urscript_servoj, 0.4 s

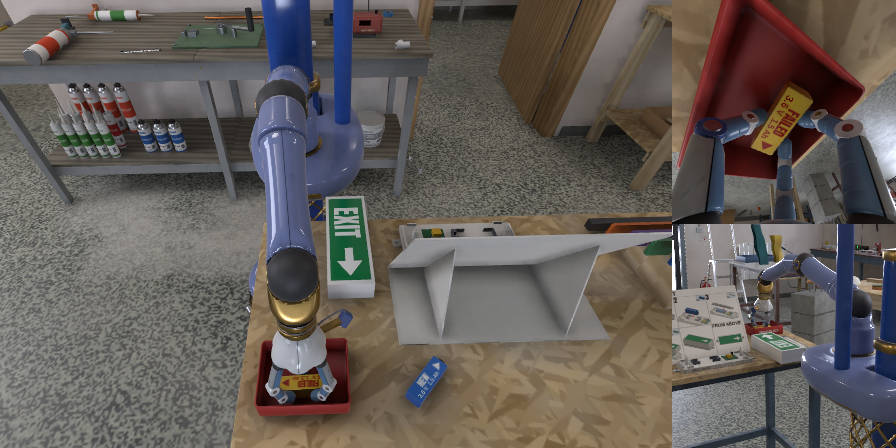R joints 0 64 4 48 -6 55 4, 750 11 32, 23 -2 -97, 97 0 23, 38, tips 0 -31 147, 21 14 146, -21 13 145. Torso joints 491. Base. Camera 1011 53 691, -70 5 -71, 7 100 -1
servoj([0.0044, 1.1228, 0.0693, 0.8336, -0.1003, 0.9569, 0.0711])
rq_move(188)
set_thumb([0.000, -0.031, 0.147])
set_index([0.021, 0.014, 0.146])
set_middle([-0.021, 0.013, 0.145])
set_torso([0.491])
set_base([0.000, 0.000, 0.0000])

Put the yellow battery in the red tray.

servoj([0.0048, 1.1227, 0.0696, 0.8351, -0.1001, 0.9547, 0.0708])
rq_move(153)
set_thumb([0.000, -0.039, 0.147])
set_index([0.032, 0.018, 0.147])
set_middle([-0.032, 0.018, 0.147])
